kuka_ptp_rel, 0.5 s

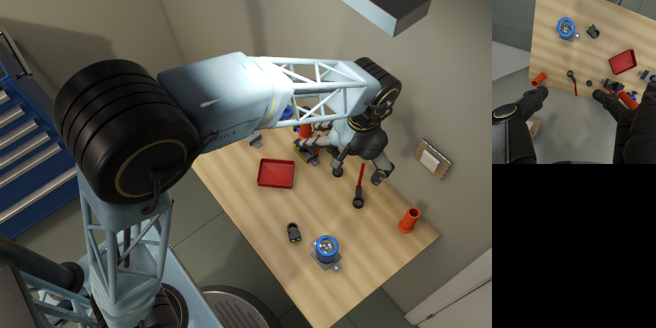R joints 6 17 5 112 -2 51 -102, 630 -15 1146, 0 0 -100, -22 98 0, 83, tips 0 -61 176, 30 125 157, 0 45 178, -30 125 157. Torso joints 574. Camera 239 -302 2019, 20 45 -87, 79 -60 -13

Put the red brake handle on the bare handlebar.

PTP_REL {A1 1.28, A2 6.43, A3 1.59, A4 -1.44, A5 -2.20, A6 -4.76, A7 -8.35}
GRIP(53.8)
SET_thumb({thumb_x 0.0, thumb_y 13.5, thumb_z 0.2})
SET_middle({middle_x 0.0, middle_y -7.8, middle_z 0.1})
